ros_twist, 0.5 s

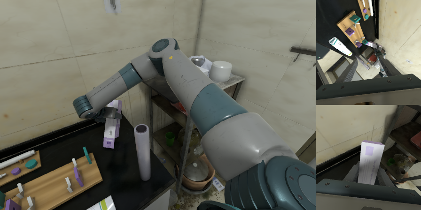R 725 -267 887, 44 -52 -73, -76 -65 0, 57. L 513 302 1122, 22 -84 -50, 77 -17 62, 84. Base. Head -41 35. Camera 121 -56 1384, 61 -54 -58, -65 -76 0

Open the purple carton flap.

right_twist: {linear: {x: -0.046, y: 0.055, z: 0.060}, angular: {x: -0.47, y: -0.38, z: 0.01}}
right_gripper: {position: 0.054}
left_twist: {linear: {x: -0.001, y: 0.002, z: -0.001}, angular: {x: 0.00, y: 0.00, z: 0.00}}
left_gripper: {position: 0.084}
cmd_vel: {linear: {x: 0.000, y: 0.000}, angular: {z: 0.000}}
head: {pan: 0.00, tilt: 0.00}
